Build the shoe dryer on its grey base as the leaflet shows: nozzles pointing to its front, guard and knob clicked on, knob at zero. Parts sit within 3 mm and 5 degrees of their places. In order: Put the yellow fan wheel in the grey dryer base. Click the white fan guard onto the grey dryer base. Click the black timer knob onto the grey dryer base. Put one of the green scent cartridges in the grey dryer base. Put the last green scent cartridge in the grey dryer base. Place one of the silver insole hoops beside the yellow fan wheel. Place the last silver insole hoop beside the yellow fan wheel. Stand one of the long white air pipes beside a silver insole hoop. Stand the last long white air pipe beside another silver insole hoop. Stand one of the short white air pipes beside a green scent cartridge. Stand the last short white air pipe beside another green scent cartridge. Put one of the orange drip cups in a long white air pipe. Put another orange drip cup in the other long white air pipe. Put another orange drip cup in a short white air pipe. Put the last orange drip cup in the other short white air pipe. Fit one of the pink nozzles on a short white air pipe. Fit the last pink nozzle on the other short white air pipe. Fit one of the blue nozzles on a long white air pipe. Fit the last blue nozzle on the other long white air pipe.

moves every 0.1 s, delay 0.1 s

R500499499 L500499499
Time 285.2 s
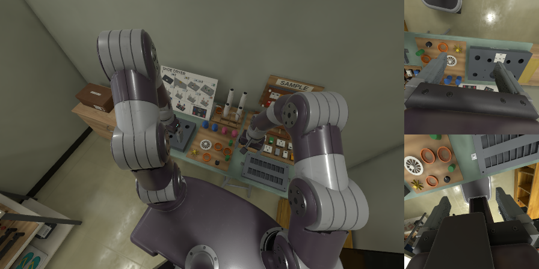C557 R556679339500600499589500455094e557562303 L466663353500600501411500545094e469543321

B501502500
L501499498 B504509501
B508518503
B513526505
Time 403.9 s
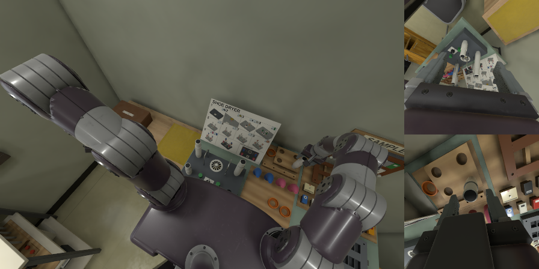C557 R643710339509599511576500435057e608599298 L429657331544590506486500599094e436548307

R502525503
R502524502
R502520501
R502515500
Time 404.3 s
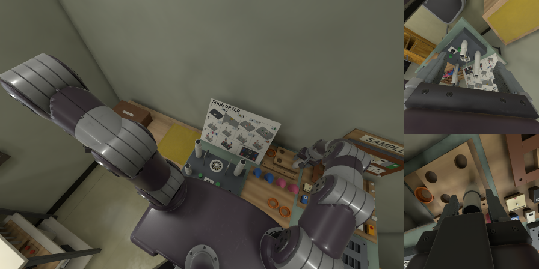C557 R643721341508599510576500435057e608610299 L429657331543590506486500599094e436548307

R501511500
R501506500
hold
hold
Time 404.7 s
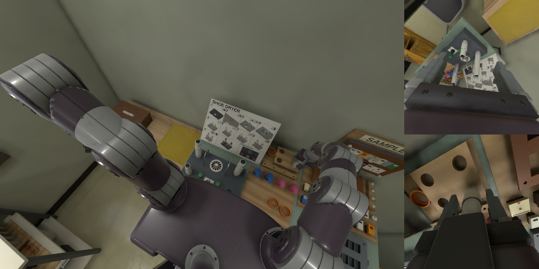C557 R644725341509599510576500435057e608617299 L429657331543590506486500599094e436548307

R500499499500500499460
R500499499500500500460
R500499499500500500461
hold
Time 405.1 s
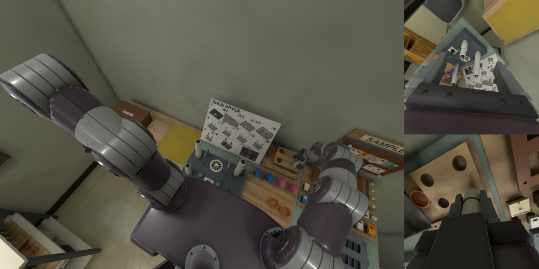C557 R644725341509599510576500435035e608617299 L429657331544590506486500599094e436548307

hold
hold
R500485499
R499470498
R495459494
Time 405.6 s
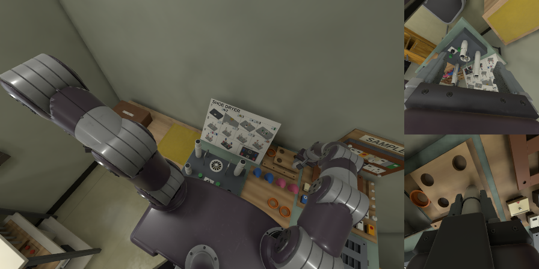C557 R644723341510599511576500435035e608614299 L429657331543590506486500599094e435548307

R490455489
R481459481
R473466472499499501500
R467475465
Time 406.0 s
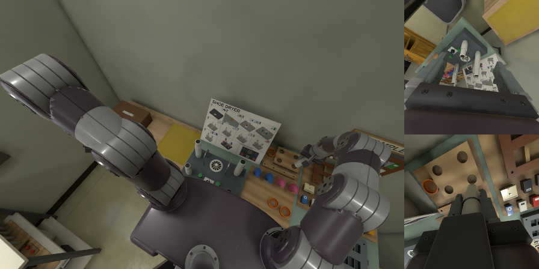C557 R640705337510599511576500435035e606593298 L429657331543590506486500599094e436548307

R463483462499499501500
R460488462499498501500
R459491463499497501500
R457494464500497501500e487479495 Le501500500
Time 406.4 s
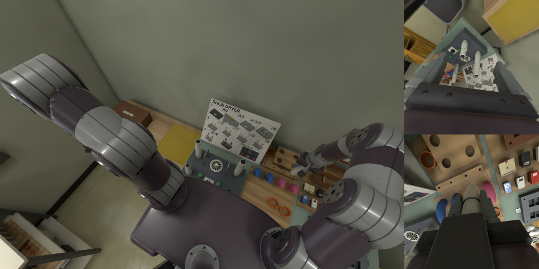C557 R624696322510599511577500436035e600576292 L429657331544590506486500599094e436548307

R455496466500495501500
R453498471499493501500
R449499474499491501500
R447501479500487501500
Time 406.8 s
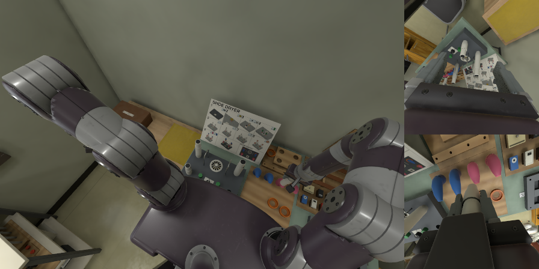C557 R605695308509599512582500442035e593569291 L429658331544590506486500599094e436548307

R446504484500484501500
R448506488500483501500
R452507493500482501500
R455509497500481501500
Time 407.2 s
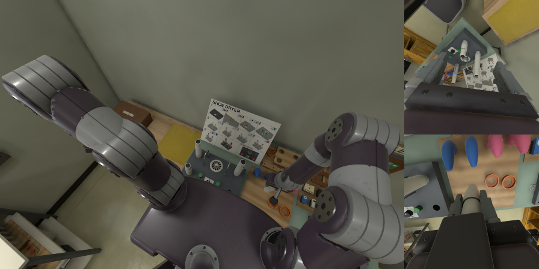C557 R583696301506599513592499461035e580570295 L429658331543590506486500599094e436548307

R458509499500481501500
R459509500500481501500e465512519 Le501500500
R460509501500480502500
R460509501500481502500
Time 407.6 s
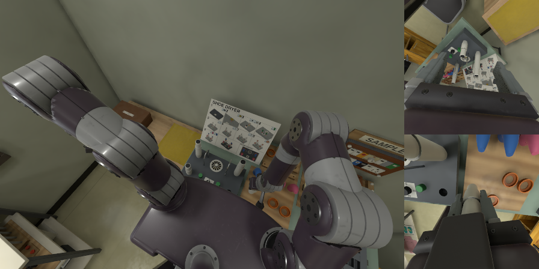C557 R564700301503599514599498489035e563574302 L429658331543590506486500599094e436549307

R460509501500481501500
R461510501500482501500
R465512501501484501500
R475516500500488501500
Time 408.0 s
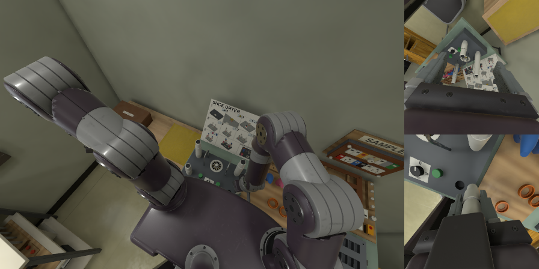C557 R547705301499599513599499517035e546579304 L429658331543590506486500599094e437549307

R486518500500493501500
R494511500500497501500
hold
R500500499
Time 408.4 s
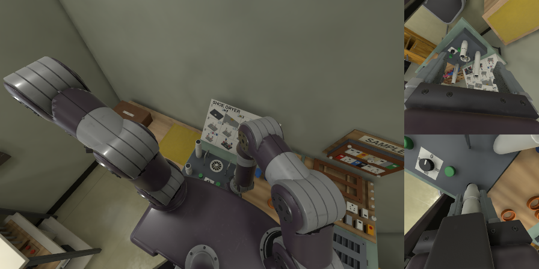C557 R540711302497599513596499528035e539586304 L429658331544590506486500599094e437549307

hold
hold
R500500499
R500502499
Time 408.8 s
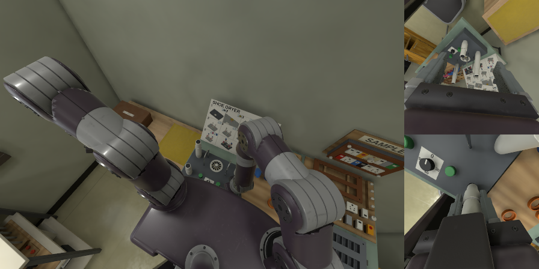C557 R539711302496599513596500529035e539586305 L429658331544590506486500599094e437549307

R500503499
R500503499
R501504499
R501505499
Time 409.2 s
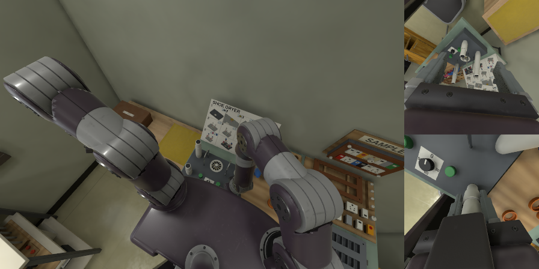C557 R539713301496599513596500529035e538587305 L429658331544590506486500599094e437549307

R501505499
R501505500
R501505500
R500505499
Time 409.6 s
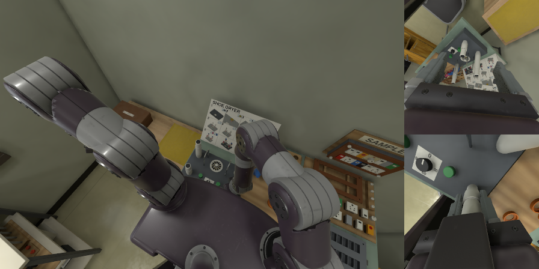C557 R539715302496599513596500529035e538590306 L429658331544590506486500599094e437549307

R500505499
R501505499
R501505499
R501505499
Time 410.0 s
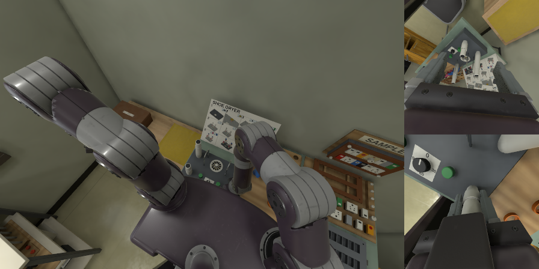C557 R539718302496599513596500529035e538592306 L429658331544590506486500599094e437549307

R500505500
R500505500
R501505499
R501505499
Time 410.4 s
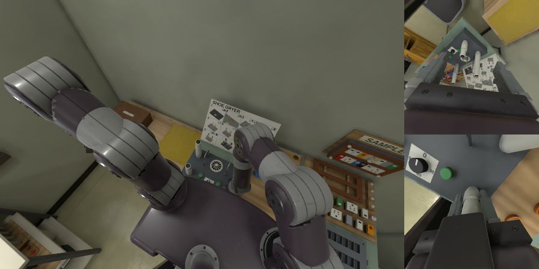C557 R539720302497599513596500528035e537595306 L429658331544590506486500599094e437549307

R501499499
hold
R500500500
hold
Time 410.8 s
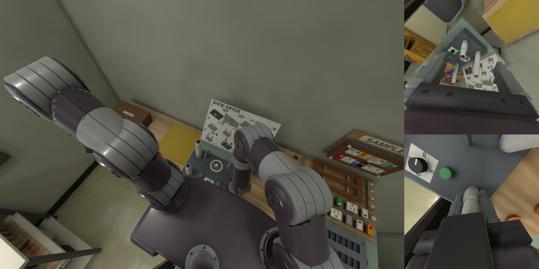C557 R539721301496599513596500529035e538595307 L429658331544590506486500599094e437549307

hold
hold
R501500500500500500525
hold
hold
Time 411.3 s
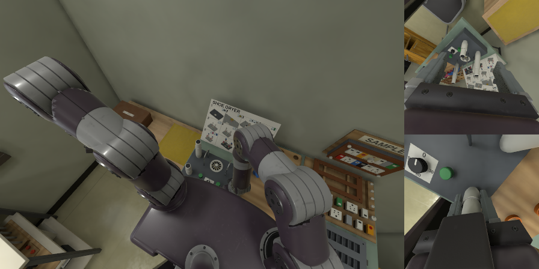C557 R539721302497599513596499529049e537595307 L429658331544590506486500599094e437549307

hold
hold
hold
R500485499
R501470500
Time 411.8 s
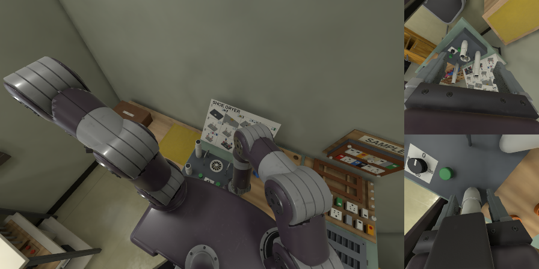C557 R539720301497599513596500529060e538595307 L429658331544590506486500599094e437549307

R504460503500503501500
R508455508500506501518
R514455517499511500500
R520459524498516500500
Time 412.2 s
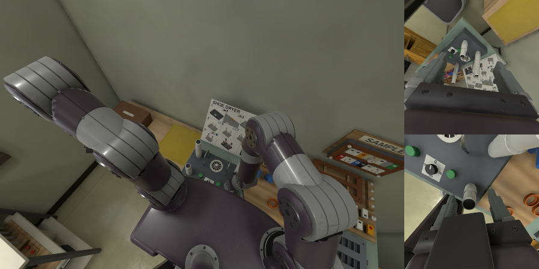C557 R541702305496599514597500522078e541578303 L429658331544590506486500599094e437549307

R524462529499518501500
R525464530499519501500
R526465528498519500500
R526467524498518500500
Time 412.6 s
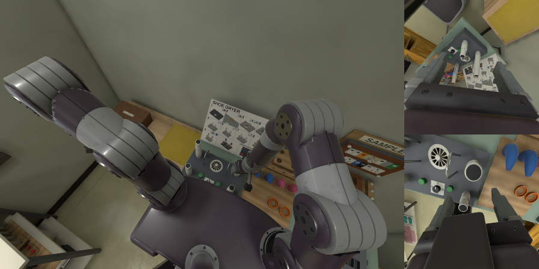C557 R551686317499599512600502495078e552562297 L429658331544590506486500599094e436549307

R527470519499519501500
R529473514499519501500
R528477507498519501500
R527480502498519501500
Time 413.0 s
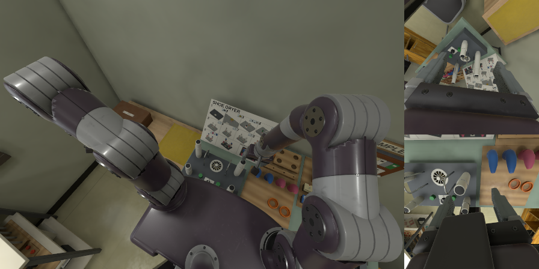C557 R562673324500599510595503468078e560553292 L429658331544590506486500599094e436549307

R525483497498519501500
R524486493498519500500
R524489488499519500500
R523492485499518501500
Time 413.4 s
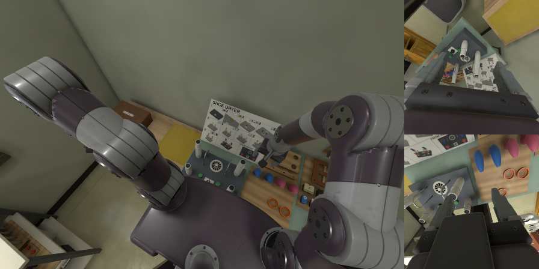C557 R572667323501600508582503443078e565548287 L429658331544590506486500599094e436549307

R521494482498518501500
R520496480498518501500
R519498477499518500500
R519499476499519500500
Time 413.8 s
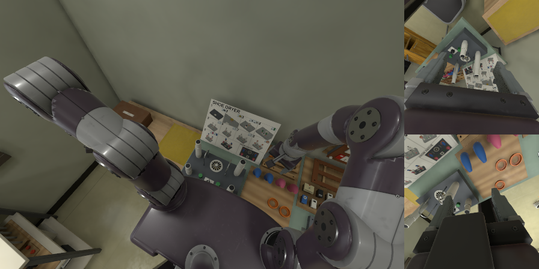C557 R581665315501600505563504422078e570545282 L429658331544590506486500599094e436549307

R518500476498519501500
R518500476498518501500
R517500477499518500500
R517500477499518500500
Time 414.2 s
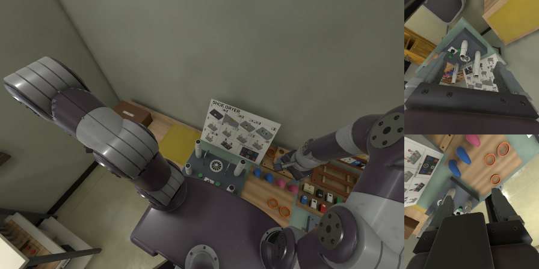C557 R588665305501600503538503408078e575544277 L429658331544590506486500599094e436549307

R517500478499518501500
R516502477498519501500
R516504478498519500500
R515507480499518500500
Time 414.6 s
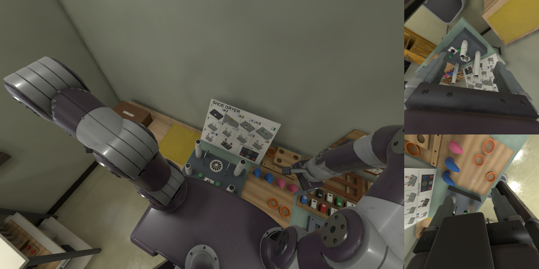C557 R595665296500600501511501401078e579543273 L429658331544590506486500599094e436549307

R513512482499515500500
R511519485499512500500
R507530491499508500500
R504542495
